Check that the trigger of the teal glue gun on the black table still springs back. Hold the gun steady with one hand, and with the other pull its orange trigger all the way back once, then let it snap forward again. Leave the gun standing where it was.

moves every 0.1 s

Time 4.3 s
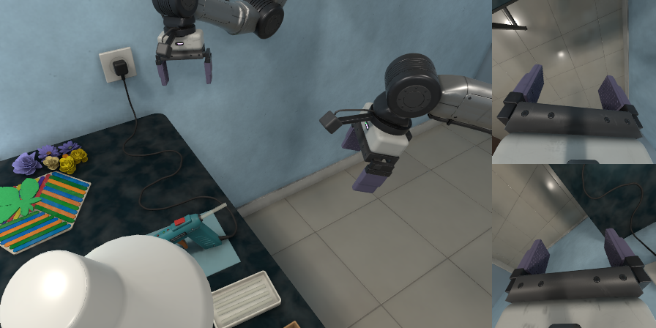C543 R465604443505599486400505500094e510589508 L551609372478597507500493600094e641573357

hold
B500503506
B500510520
B501519538
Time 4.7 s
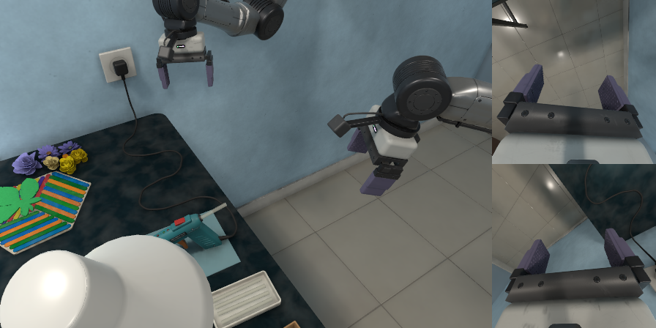C543 R467604436505599486400505497094e511589505 L556609369477597506497493600094e645573357

B502527553
B502532561
B503532562
B505528556
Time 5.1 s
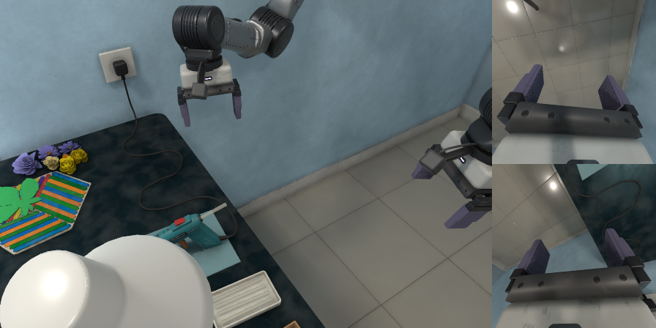C543 R485604401508599487402505479094e514589478 L584608351477597502479493598094e672572355

B505521542
B503512524
hold
hold
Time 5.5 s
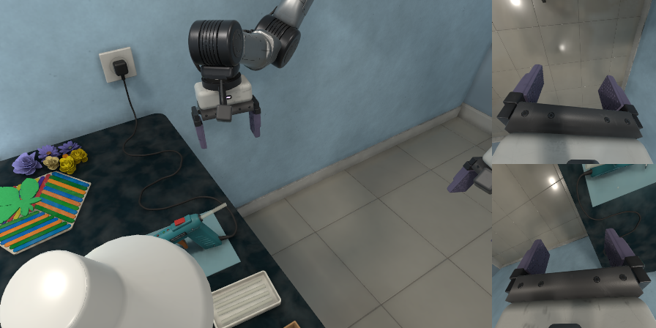C543 R492604389509599488404505473094e517589465 L593608345477597500473493596094e685572355

hold
hold
hold
hold
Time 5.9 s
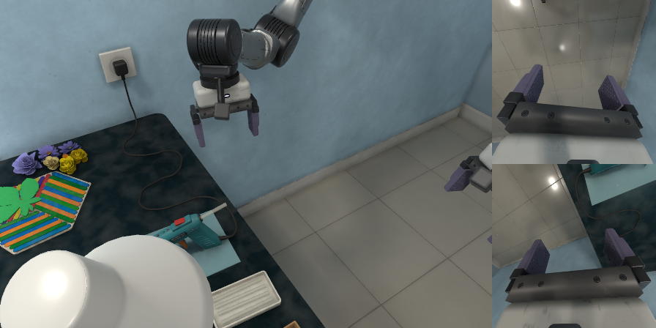C543 R491604390509599487404505473094e517589466 L593608346477597500473493596094e684573355

hold
hold
hold
R499498499498504497500 L492499502499500502500
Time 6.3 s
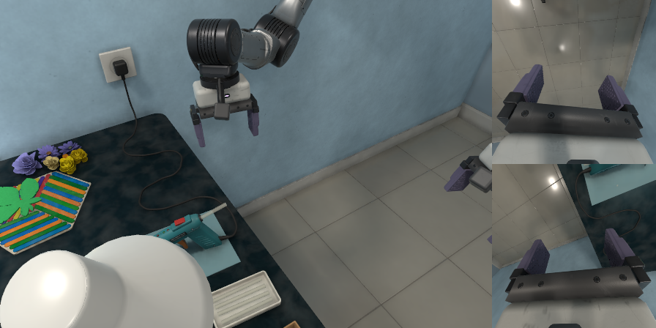C543 R491604390509599487404505474094e517589466 L593608346477597500473493596094e684573355

R497494498496507493500 L483497504498499505500
R494490498494510490500 L468494509497499508500
R491486497493512489500 L457492512496499509500
R488485496492514488500 L448490514496499510500
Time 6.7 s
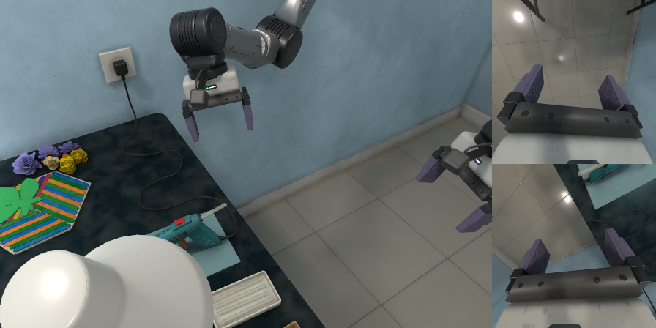C543 R488600389520595476402518488094e518589464 L578606349466594495473495596094e676578356

R486484495492514488500 L446490514496499510500
R486485495492513488500 L446490514496499509500
R486485495492513488500 L447491514496499509500
R485486495492513488500 L446491514496499510500
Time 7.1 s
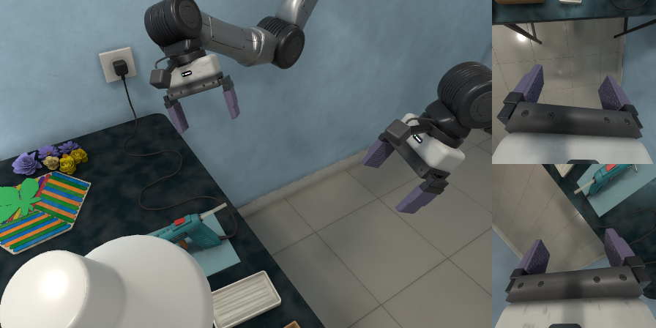C543 R482593386531586460406535504094e519587460 L555602355454588489472497596094e657585359

R484487495492513488500 L447492513496498510500
R483490495492513487500 L446492513496498510500
R481491494492514488500 L446493513496499510500
R480494494493514488500 L446494512496499510500
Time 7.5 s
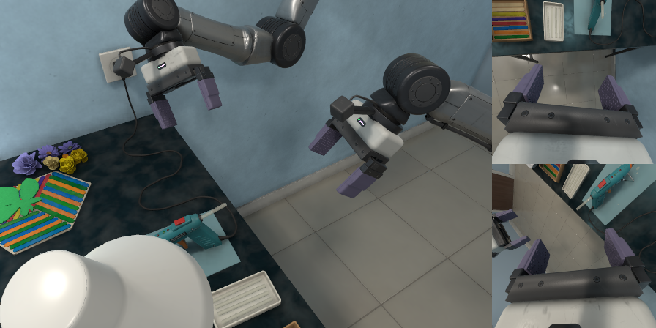C543 R475589384536575444417553517094e519585456 L532599361442580483470498595094e638588364

R480496495493513488500 L446495511496499510500
R480499495492513488500 L446496510496499509500
R480501494492514488500 L446498509496499509500e462486498
R483503495493513488500 L452501507496499510500e469468473
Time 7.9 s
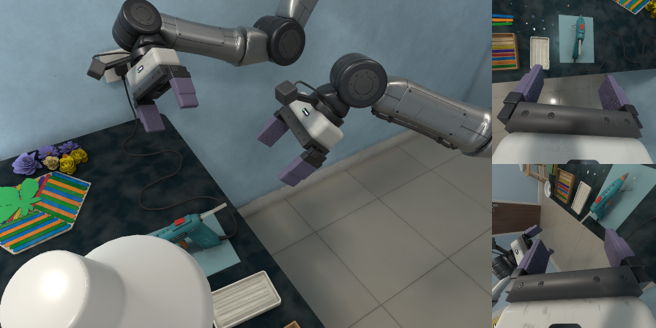C543 R466589382536561430432569525094e518583453 L509597365432570478469499595094e621586368

R486504495493512489500 L459503503496499510500e472450456
R490503496494511491500 L470504502497499508500e472438453
R493502498495508493500 L483506497498499505500e474433458
R496501499497505496500 L495507493e485452472
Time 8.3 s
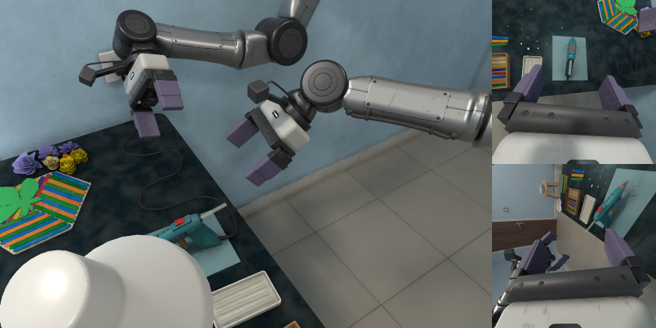C543 R462590381533550420445579527094e519583452 L497599366426562474468501595094e609563351

Le496478487
L503502498501500500500
L501500500
hold
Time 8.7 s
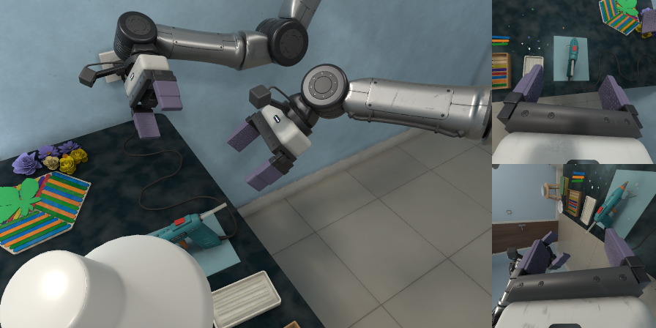C543 R462590381533550420446579527094e520583452 L498600365425562474468500595094e608558347

R500500500
R500501500 L500502500
R500506500e499506503 L500506500e500505500
R500513500e499514503 L500513500e500512499
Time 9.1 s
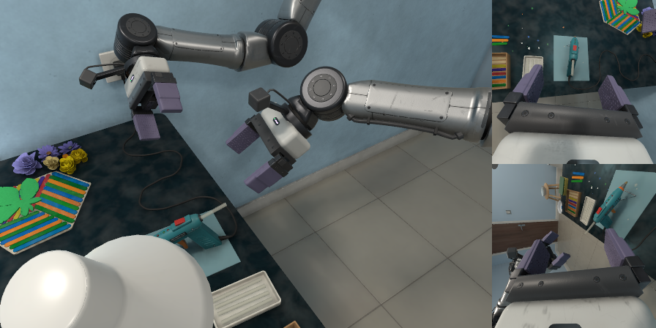C543 R462592380532550420445579527094e519584452 L498601365425562474468500595094e608558348

R501520501e500521502 L501520500e500519499
R501525501e501523501 L501525500e500524501
R500527500e501522501 L500526500e500525502
R499524500e500521500 L500523500e500522501
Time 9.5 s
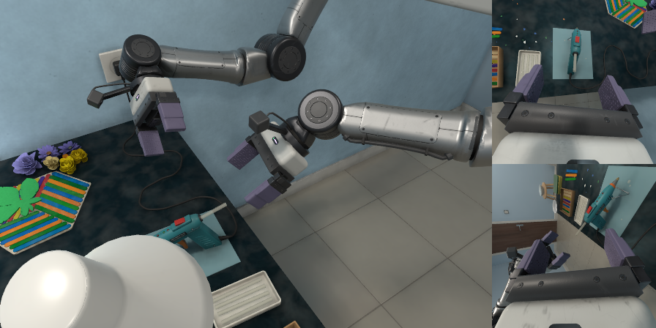C543 R462602381533550420446579527094e519593453 L498612365426562475468500595094e608568348

R500521500e500521500 L500521500e500521500
R500521500e500521500 L500521500e500521500
R500521500e500521500 L500521500e500521500
R500521500e500521500 L500521500e500521500
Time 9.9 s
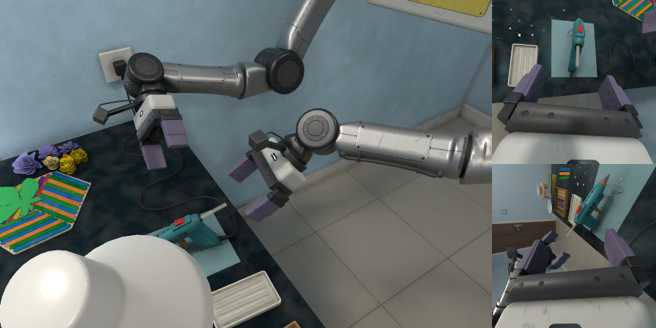C543 R462611381533550420446579527094e519602453 L498621365425562475468500595094e608577348

R500519500e500521500 L500519500e500520500
R500520500e500521500 L500520500e500521500
R500519500e500521499 L500519500e500520499
R500514500e499519499 L500514500e500516498
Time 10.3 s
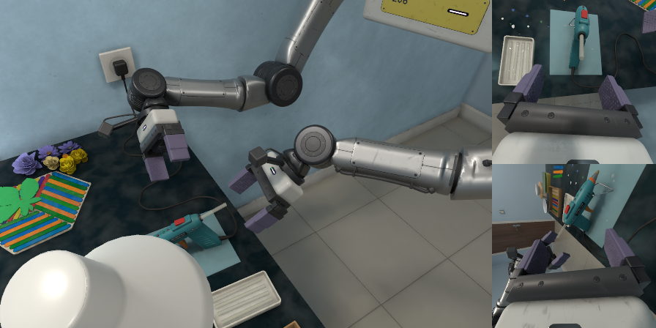C543 R462619381533550420445579527094e519611453 L498629365425562475468500595094e608585348

Re499510499
hold
hold
L500502500
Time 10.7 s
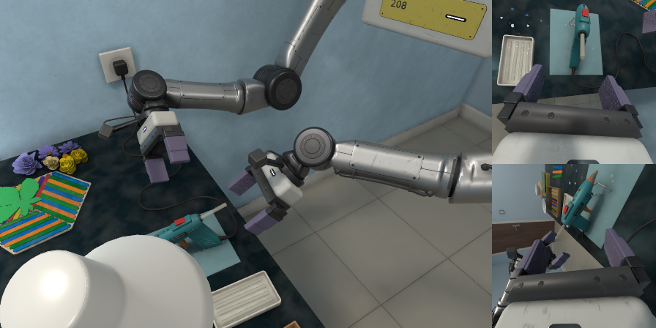C543 R462620381533550420445579527094e519613452 L498629364425562474468500595094e608587347

hold
R500501500500500500492 L499502500500500500460
R500503497499502498500 L495506499500500500460e493495501
R501505494497505496500 L490512499500500500460e488491502
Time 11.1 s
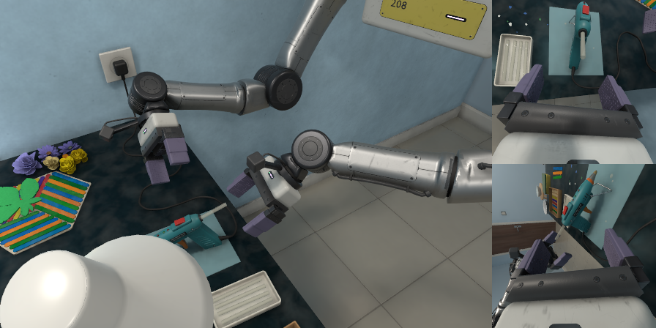C543 R462621380532549419448581528088e519613452 L497631364425562474468500595094e607587347

R502510489496507494500e512501490 L482518497e481495509
R502515484496507493500 L477523495500500500460e479503516
R502517481496508493500 L474524494500500500466e478506521
R502517481496508493500 L475523493
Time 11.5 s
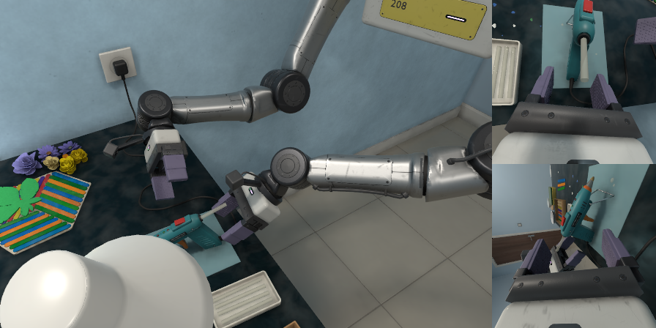C543 R463627373527541413459587528086e524614448 L487641362425562475468500595058e598587353

R502516483495508493500 L478518493
R502514485495508493500 L482514494
R501510489496507494500 L487510495
R500506494498505496500 L492506498
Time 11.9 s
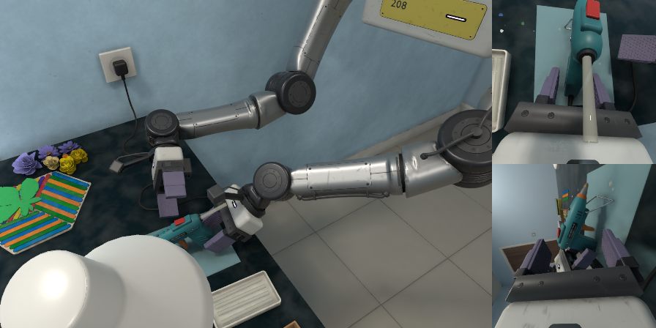C543 R464632368521532408470592525086e527613446 L480646360425562475468500595047e590588361

R500503497499503498500 L497502499
hold
hold
L500500500500500500460
L500500500500500500460
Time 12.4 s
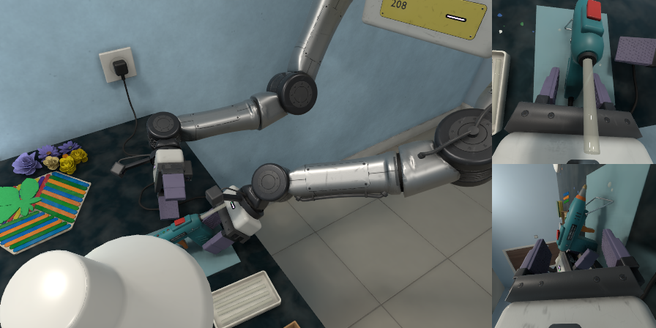C543 R464632367520532407472592526086e528613445 L479646360425562474468500595047e589588362

L500500500500500500460
hold
L500500500500500500460
L500500500500500500466
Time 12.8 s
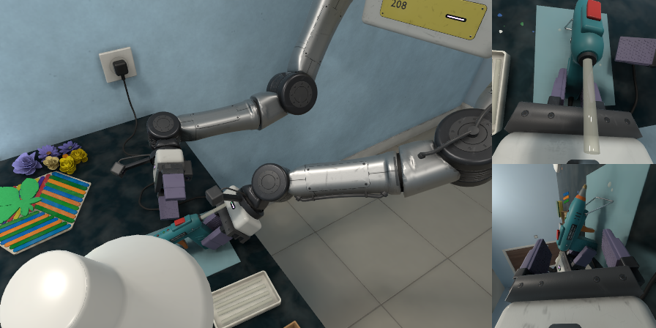C543 R464632367520532407472592526086e528613445 L479646360426562474468500595025e589588362

hold
hold
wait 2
R500502493497505496500e507497491
R501505484495509492500e510493484
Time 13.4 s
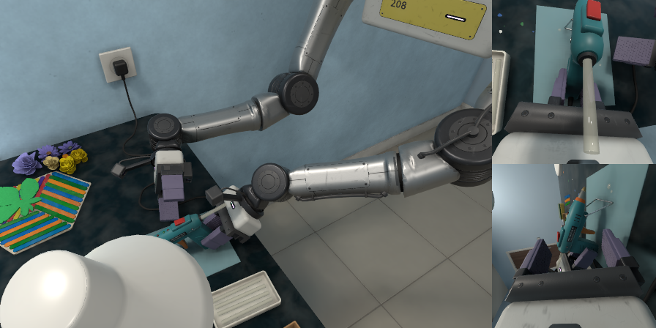C543 R463633365517529406476594524086e529613444 L479646360426562474468500595025e590588362

R504507474496506494500e505490484
R504508471e496488489
R503507473
R503506478
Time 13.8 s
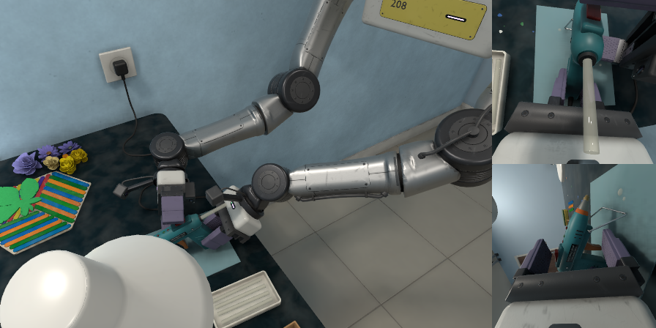C543 R465636354515526404480595523086e528608439 L479646360425562475468500595025e589588362

R503505485
R503503491
R505499497500500504500 L499501500
R510496501499499507500
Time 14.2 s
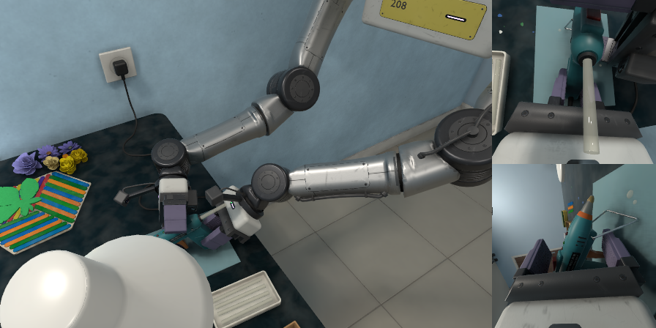C543 R467636351514526405477595523086e527606437 L479646360426562474468500595025e589588362

R514495504498497509500 L499501500
R514495504498497510500 L498501500
R511497502499498506500
R507499500500499501460 L497501498500500500500
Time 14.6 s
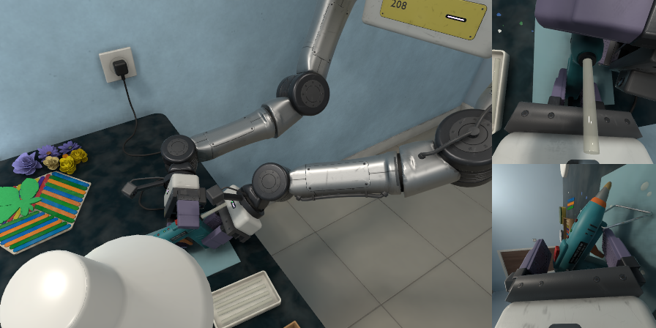C543 R470635352513526404464591520087e533610438 L480646360425562475468500595025e590588362

R505499499500499498460
R504499500500499498460
hold
R504499500501499497460 L497501499
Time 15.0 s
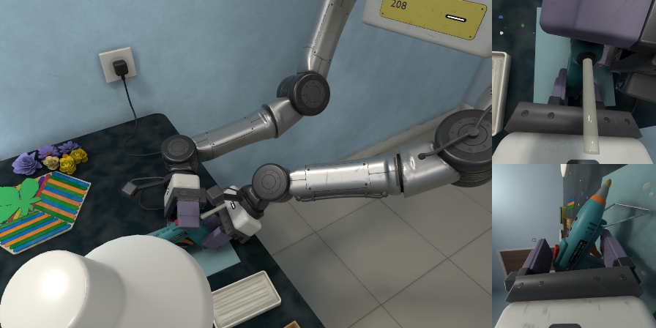C543 R470635352513526404464591520080e534610438 L479646360425560474468500595025e590589362

R504500500501499497490
R504500500501499497490
R505500500501499494490 L497501499
R506499500502499492500 L496501499
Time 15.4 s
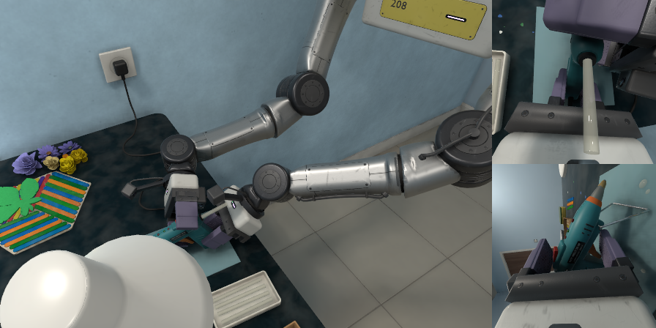C543 R470635352514527405469592521078e533610438 L479646360425560474468500595025e590589362

R507499500502498491500 L495501498
R508499500502498492500
R508499499502499493490
hold
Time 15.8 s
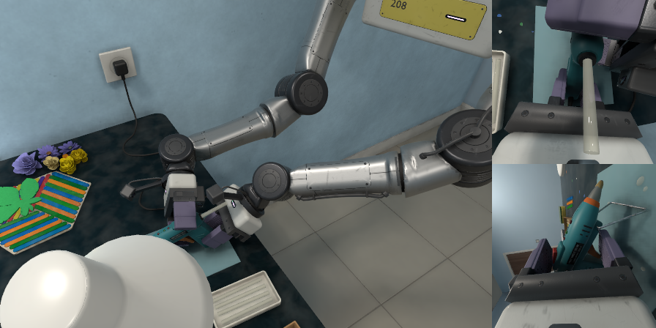C543 R470635352515528405471593523076e533609437 L480646360425562475468500595025e590588362

R509499499501499494500
hold
R508499499501499494510
R508499499501499494509
hold
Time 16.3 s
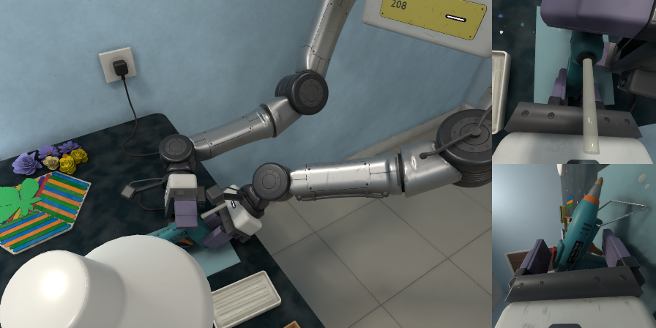C543 R471635352515528405472593523088e533609437 L479646359425562475468500595025e590588362

hold
R501497507501499495506 L496502500
R493492518 L498502500
R487488528500499499500 L500503499
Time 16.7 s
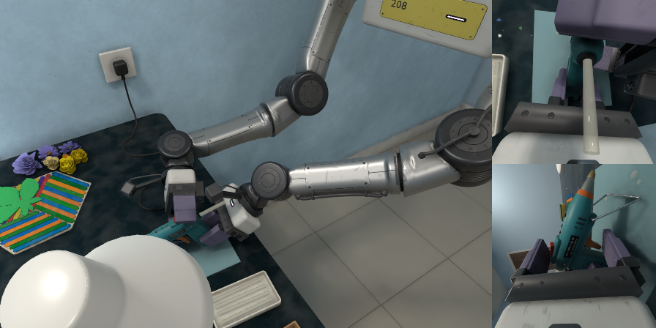C543 R469634357517528405474594523093e533610438 L479645360424560475469500595025e589588362

R484484533499498504500
R489488533499497507500 L500501500500500500522
R492487532498497509500
R492486531498497510500 L500501500500500500500
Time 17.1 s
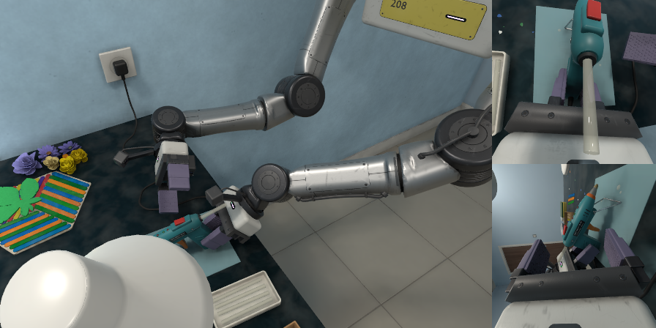C543 R464628371517528405462591520094e533614443 L479646360425561475468500595025e589588362

R492486529498497510500
R494486525498497509500
R495487521498497509500 L500499500
R496490515498497509500
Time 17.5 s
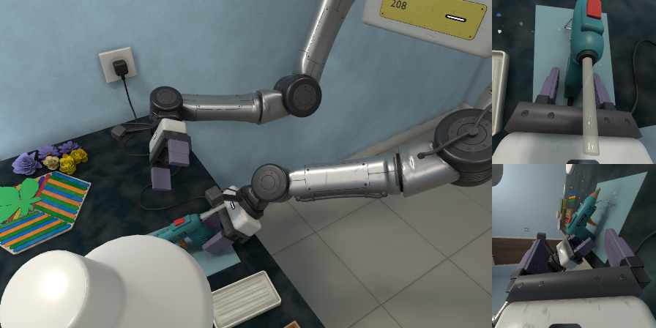C543 R462622381517527405449585516094e532617448 L479647360425562475468500595047e589588362

R498494510499497507500
R499497506500498504500 L503497501
L508493503
R500500500 L518486505
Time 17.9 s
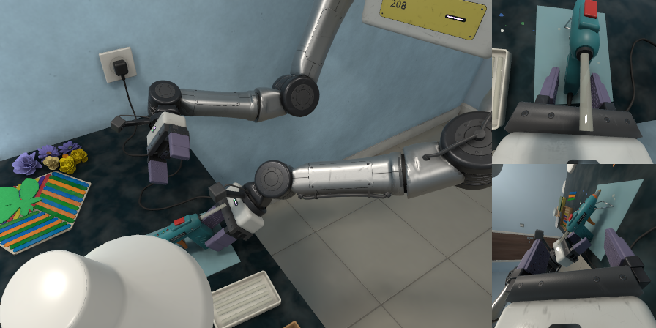C543 R461621383517528406445582514094e531618450 L482644361425562475468500595047e591588361

L528477508e526493472
L535471511500500500540e529489469
L537470512500500500540e527482469
L532475511500500500540e520479474
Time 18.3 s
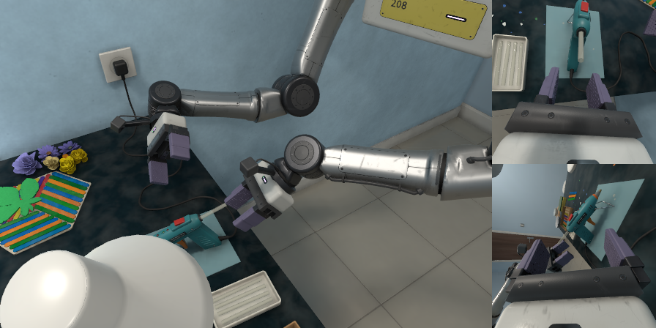C543 R461621383518528406445582514094e531618450 L496633365425561474468500595053e602584348

L523482508500500500540e513482482
L512490505500500499537e507491491
L505496502e503497497
Le501499499
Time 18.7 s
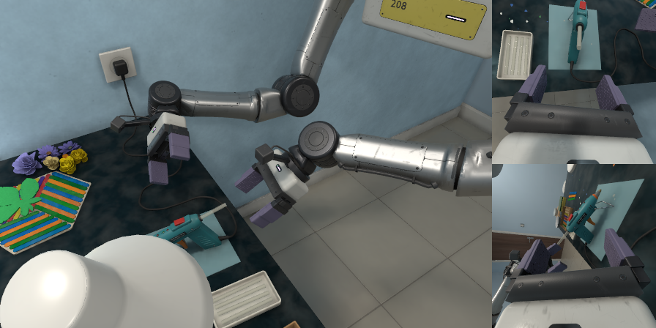C543 R461621383518528406445582514094e531618450 L501629367426562474468500595089e606579344

hold
hold
hold
hold
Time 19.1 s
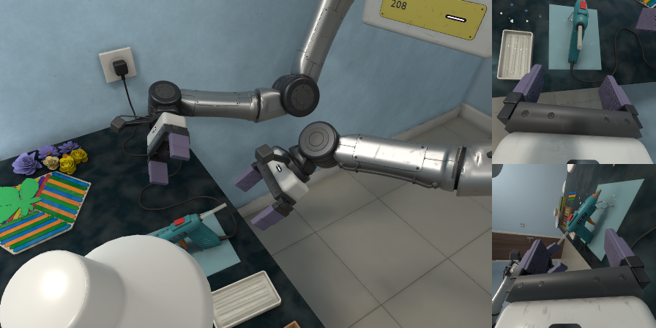C543 R461621383517528406445582514094e531618450 L501629367426562474468500595094e606579344

hold
hold
hold
hold
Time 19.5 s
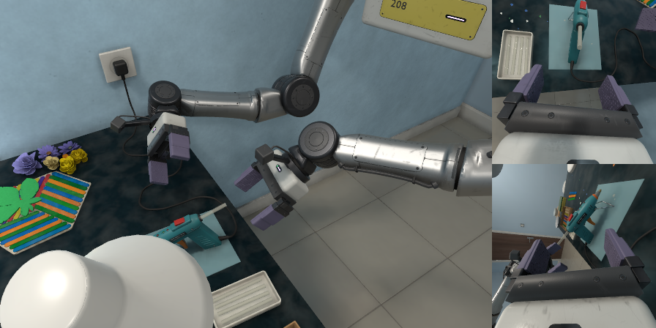C543 R461621383517528406445582514094e531618450 L501629367426562474468500595094e606579344

done
